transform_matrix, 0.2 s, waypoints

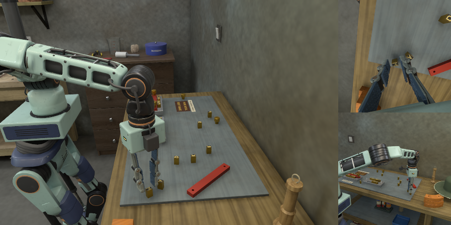R 421 -406 58, 0 0 -100, 87 49 0, 28. Base. Camera 460 -929 517, 5 90 -44, 100 -7 -3
matrix: -0.488 0.873 -0.002 0.421 0.873 0.488 0.001 -0.406 0.002 -0.001 -1.000 0.058; gripper: 0.028
base: 0.000 0.000 0.000

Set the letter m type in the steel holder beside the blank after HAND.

matrix: -0.485 0.874 -0.002 0.421 0.874 0.485 0.000 -0.406 0.001 -0.002 -1.000 0.049
